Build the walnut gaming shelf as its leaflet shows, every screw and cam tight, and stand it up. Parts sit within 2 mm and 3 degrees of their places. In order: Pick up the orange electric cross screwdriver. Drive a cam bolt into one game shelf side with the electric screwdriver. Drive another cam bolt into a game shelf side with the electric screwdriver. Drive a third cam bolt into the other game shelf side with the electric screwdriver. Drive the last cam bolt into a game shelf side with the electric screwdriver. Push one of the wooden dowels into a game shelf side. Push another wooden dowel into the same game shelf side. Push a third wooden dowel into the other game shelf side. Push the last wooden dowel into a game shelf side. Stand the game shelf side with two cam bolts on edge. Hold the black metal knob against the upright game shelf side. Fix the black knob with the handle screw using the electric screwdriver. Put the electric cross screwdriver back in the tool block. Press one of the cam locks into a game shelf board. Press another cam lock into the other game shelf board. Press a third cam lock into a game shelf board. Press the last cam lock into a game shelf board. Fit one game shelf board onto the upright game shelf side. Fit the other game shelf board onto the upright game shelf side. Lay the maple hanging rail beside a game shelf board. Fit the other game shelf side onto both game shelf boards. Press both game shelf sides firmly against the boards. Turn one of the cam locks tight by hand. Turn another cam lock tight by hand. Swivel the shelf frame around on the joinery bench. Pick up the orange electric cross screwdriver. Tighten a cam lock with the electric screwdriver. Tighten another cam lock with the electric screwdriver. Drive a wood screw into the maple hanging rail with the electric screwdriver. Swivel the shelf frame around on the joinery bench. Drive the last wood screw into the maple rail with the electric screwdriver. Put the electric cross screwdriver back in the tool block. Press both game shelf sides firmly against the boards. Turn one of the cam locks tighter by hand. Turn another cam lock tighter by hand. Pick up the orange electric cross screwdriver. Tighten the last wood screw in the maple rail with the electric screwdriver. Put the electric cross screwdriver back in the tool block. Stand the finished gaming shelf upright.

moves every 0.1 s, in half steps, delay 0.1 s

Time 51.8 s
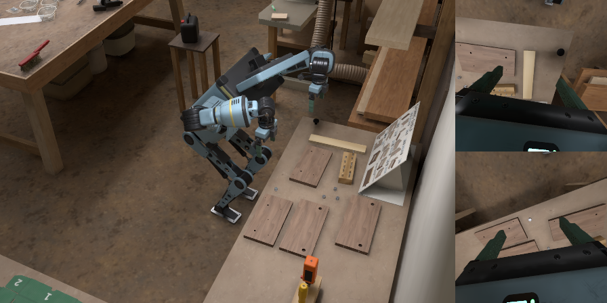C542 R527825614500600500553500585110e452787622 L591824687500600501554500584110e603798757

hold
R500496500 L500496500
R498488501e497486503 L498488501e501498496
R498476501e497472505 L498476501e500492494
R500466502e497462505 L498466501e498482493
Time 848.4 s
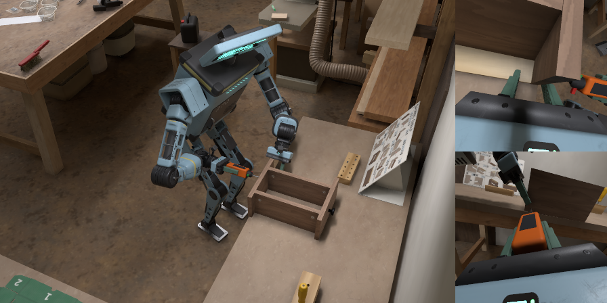C542 R497877633590500456460457419042e416843596 L534871616471579446411498546043e552857716

R496498501
R498498501
R498498501 L518498494499496498500
R496498501 L516498496499496498490
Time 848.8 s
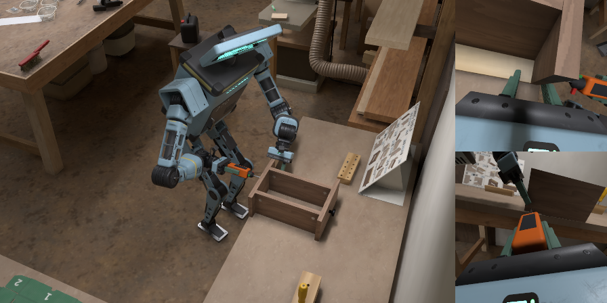C542 R498877633589500455460457419042e416843596 L536871615471579446411499545042e553857716

hold
R494498500 L514500495499496498460
hold
hold
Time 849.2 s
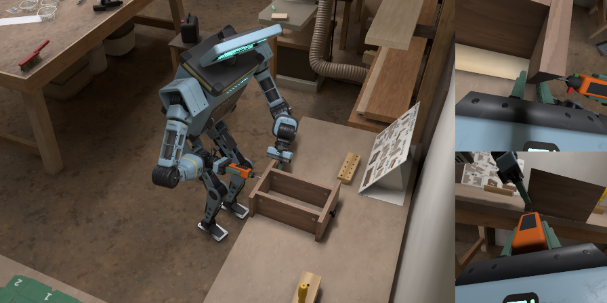C542 R499877632589500455460457419042e417843596 L534871616471579446411499546018e552857716

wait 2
R486500507
R488500505
R491498504
R495498503
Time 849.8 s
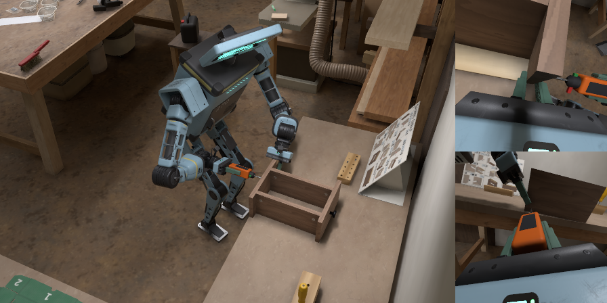C542 R499877632589500455460457419042e417843596 L534871615471579446411499546018e552857716

R498498501
R498498500
R498498500
R500498498
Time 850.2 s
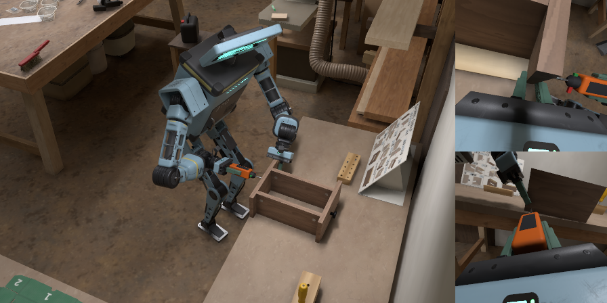C542 R500877631589500455460457419042e417843596 L535871615471579446411499547018e553856716

R500498498
R500498498
hold
hold
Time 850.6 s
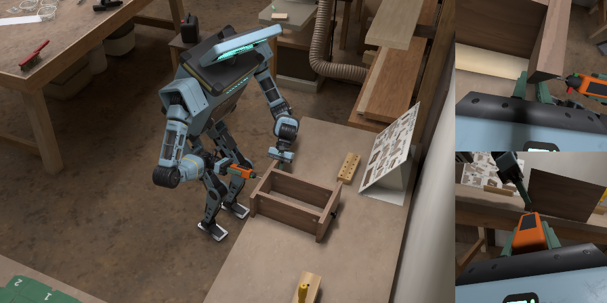C542 R501877631589500455460457419042e417843596 L536871615471579446411499546018e553856716

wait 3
R498498501499502498500
R496498501496502499500
R491498504494502500500
R486498505491500502500
R484498508489502503500
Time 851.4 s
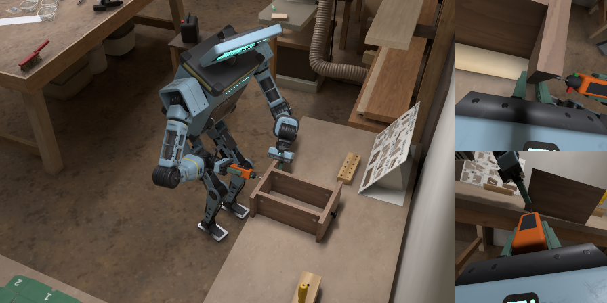C542 R501877631590500455461453421042e417843596 L536871615471579446411499546018e553856716

R481498510486502505500e500502502
R479498511484502504500
R476500513482502506500
R476500513480502507500
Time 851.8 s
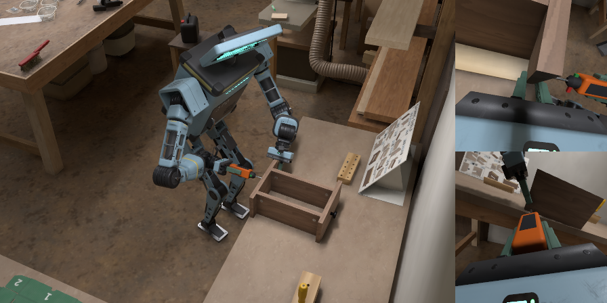C542 R500877631589501455464443426042e417843595 L535871615471579446411499546018e553857716

R476500513477502509500
R476500515477502509500
R474500514480500507500
R474500514484500504500
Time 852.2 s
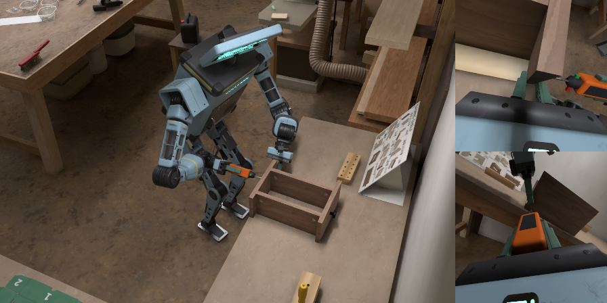C542 R499877632589501455469429437042e417843595 L535871615471579446411499546018e552857716

R486500507489502503500
hold
hold
hold
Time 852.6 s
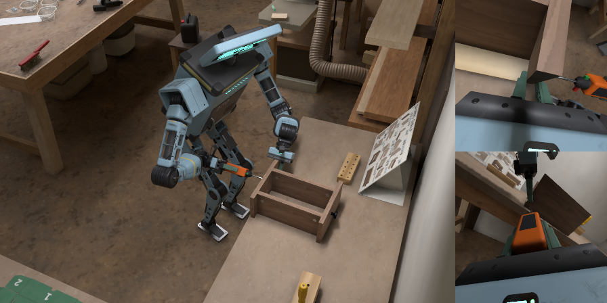C542 R496877633589500455470425441042e415844597 L536871615471579446411499546018e553856716

hold
hold
R502498499
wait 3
L509500498500496498500
L504500499
L502500500500498500500
L500500500500500500522
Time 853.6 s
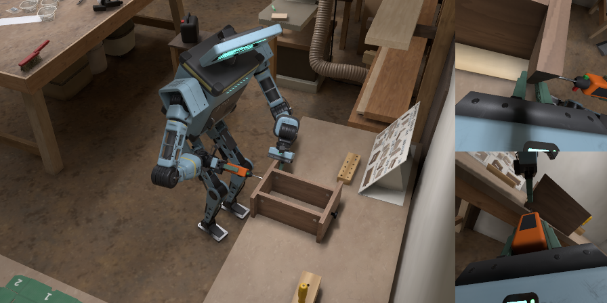C542 R496877633589500455470425441042e416843596 L536871615471579446411499546018e553856716

hold
hold
hold
hold
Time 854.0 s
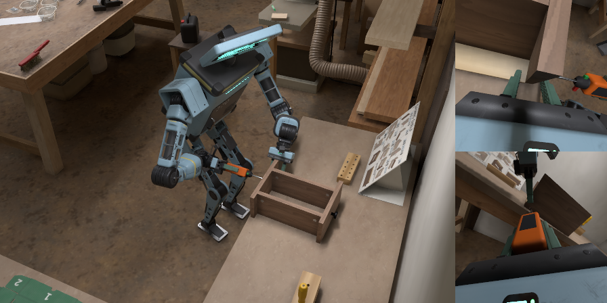C542 R496877633589500455470425441042e416843596 L536871615471579446411499546040e553856716

hold
R491500504 L501488504
R481498510 L505476512
R474490514497500495500e493500502 L513456524
R481476512497500489500e498500501 L517444533
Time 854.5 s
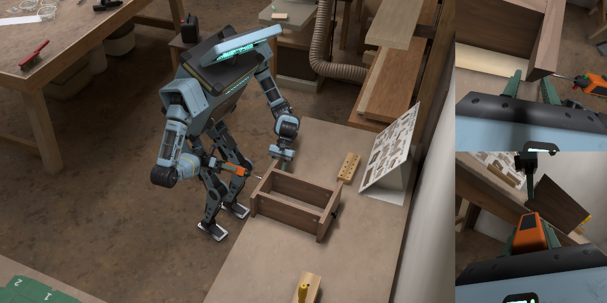C542 R493876635589499455470425442042e414844597 L537868617471579446411499546040e554856716

R513440499492500473500e511502497 L515450531
R543404486487502460500e529502491 L511466521
R560390476488504456500e541500485 L506484510
R564394468491506461500e545496484 L501494502
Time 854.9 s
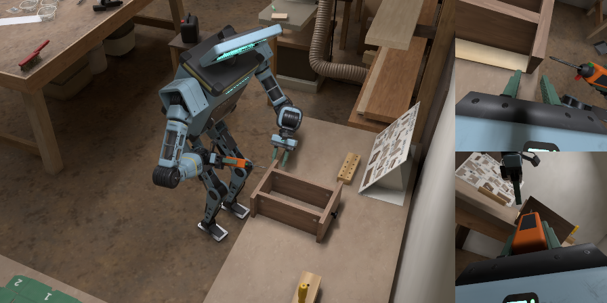C542 R500858632585473455450431448042e419844595 L540858622471579446411499546040e558855718

R565404461494508468500e546492482
R568414451499508477500e544486480 L500500500
R573428440506510491500e543480478
R577444432514512503500e541476477
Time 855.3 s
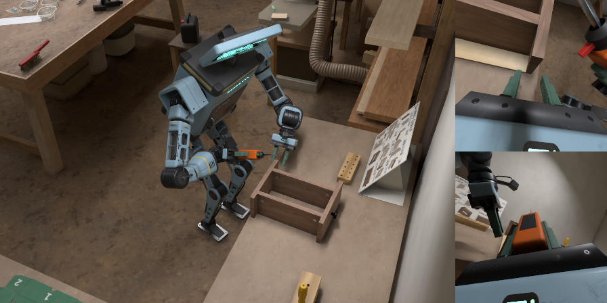C542 R515840622576459449436440452042e429841591 L540858622471579446411499546040e558855718

R579458425521514515500e539472477
R578472420527512525500
R570482425534512531500
R560488434537510534500
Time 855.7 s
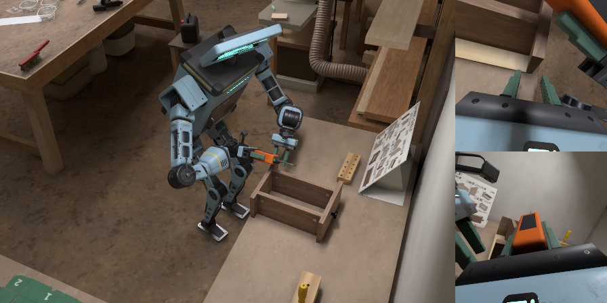C542 R532833604574483435440440447042e437835586 L540858622471579446411499546040e558854718

R547490450540508537500
R537490460544508538500
R525486473547506536500
R516476487545504536500
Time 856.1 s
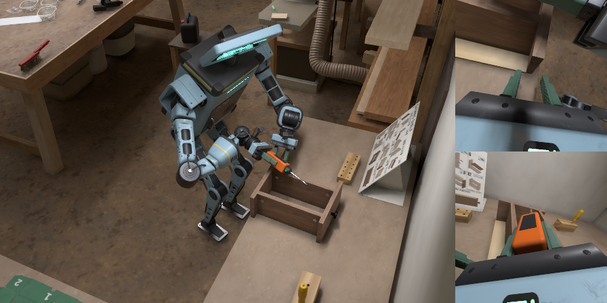C542 R540831595570520431451444434042e443829583 L540858622471579446411499546040e558854718

R504466501545504536500
R494446517545506536500
R485430529543506535500
R480432538533502533500e570432499
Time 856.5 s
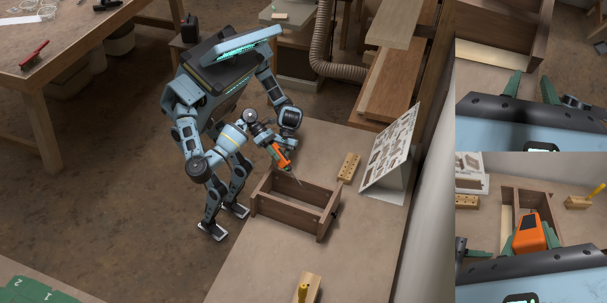C542 R541821596556559442461457418042e455820581 L540858622471579446411499546040e558854718

R479444544524500529500e546400489
R477452544520500526500e524380485
R470464552525498531500e515388491
R457482574534494539500e518410502
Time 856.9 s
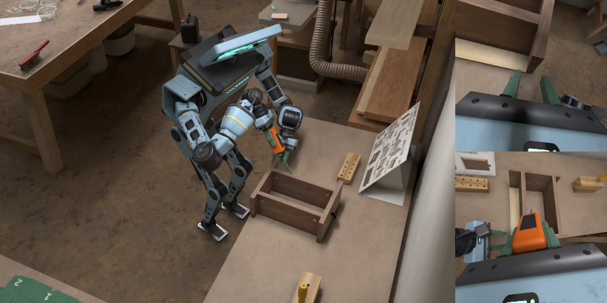C542 R536809606540580456469467411042e466800579 L540858622471579446411499546040e558854718

R446496594540492545500e517426506
R437504604546492547500e509436506
R439506596543494542500e501448504
R454506571534496531500e496466501
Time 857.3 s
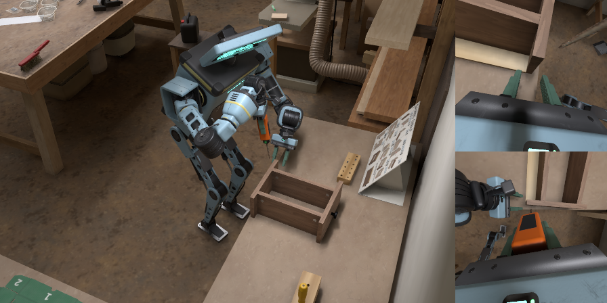C542 R524808626512598486482488402042e469783580 L540858622471579446411499546040e558854718

R473506543522498518500e498484501
R489504518510500509500e496492499
R497502503
hold
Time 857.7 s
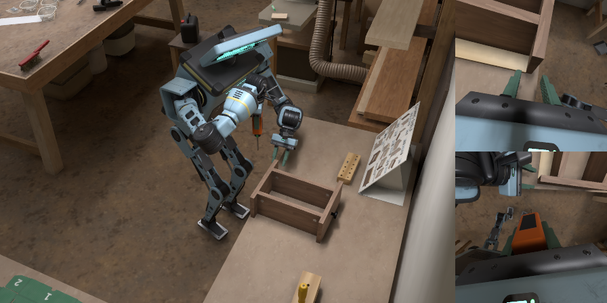C542 R518808634501600500484500401042e469778581 L540858622471579446411499546040e558854718

hold
hold
hold
B506501505
B518503514
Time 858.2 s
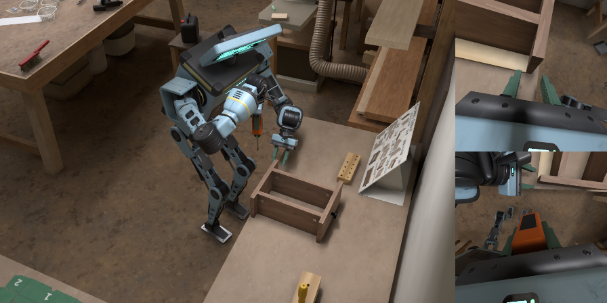C542 R519809634501600499485500401042e470778580 L541858623471579446411499546040e559854718

B533505525
B545507535
B553509542
B557511545
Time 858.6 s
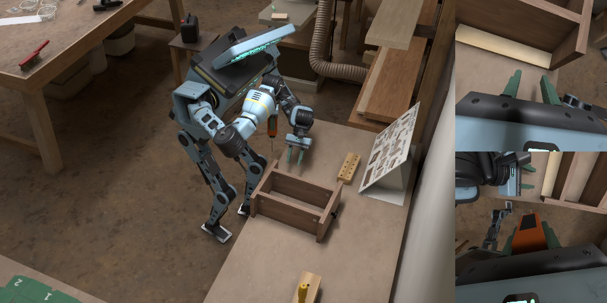C542 R539809631501600500493500400042e489778575 L562858621476579443408499538040e569854718

B556511545
B552510542
B544507535
L496498501 B532505525
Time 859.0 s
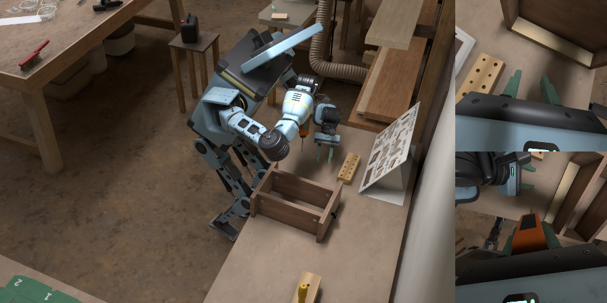C542 R575809630500600500507500400042e538778567 L598858624484579441403499525040e593854721

B517503514
hold
hold
hold
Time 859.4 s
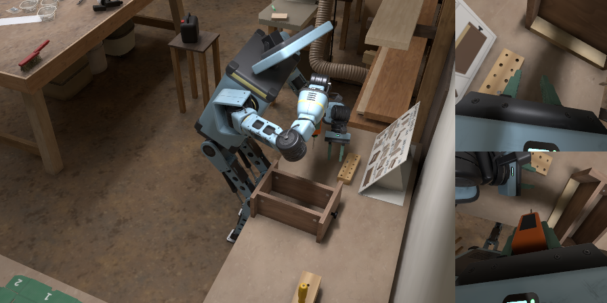C542 R580809631501600500510500400042e546778567 L604858625485579440403499522040e597854722

hold
hold
hold
hold
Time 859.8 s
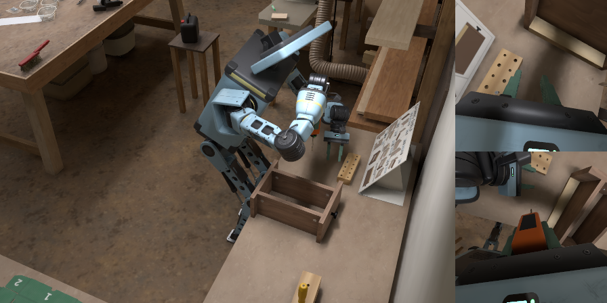C542 R580809631501600500510500400042e545778567 L604858625485579440403499522040e597854722

R526504504e506484508 L505484522
R558510506e512466517 L513468547e507498512
R592514511e529470532 L522458576e520500544
R614518512500500500500e550492546 L525458599e529498567
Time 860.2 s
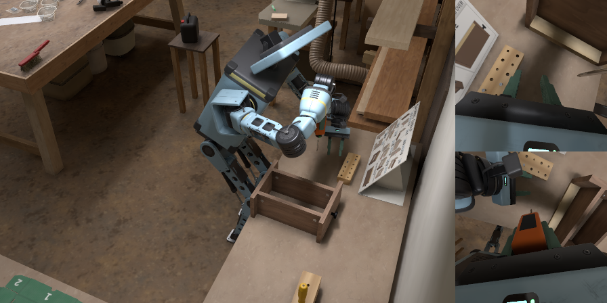C542 R592811632501600500509500400042e549773570 L606852635486579440402499522040e599854727

R626522515e561506554 L530472613
R627524513502500500500e561512563 L531496617
R623524512e559510570 L532524613
R613522512 L528544604
